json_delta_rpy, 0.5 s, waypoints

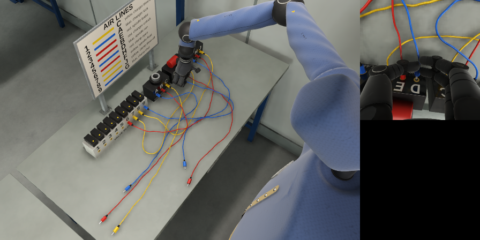R 851 -473 896, 10 -3 -99, -12 99 -4, 0, tips 0 -12 158, 15 7 158, -15 10 161. Base. Camera 125 410 2230, 36 -42 -83, -76 -65 0

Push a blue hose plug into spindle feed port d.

{"arm": {"position": {"x": 6.4, "y": 0.2, "z": -5.1}, "rotation": {"roll": -0.4, "pitch": -1.4, "yaw": 2.1}, "thumb": {"thumb_x": 0.0, "thumb_y": 3.9, "thumb_z": -2.0}, "index": {"index_x": 0.0, "index_y": -1.3, "index_z": -0.7}, "middle": {"middle_x": 0.0, "middle_y": -4.4, "middle_z": -2.7}}}
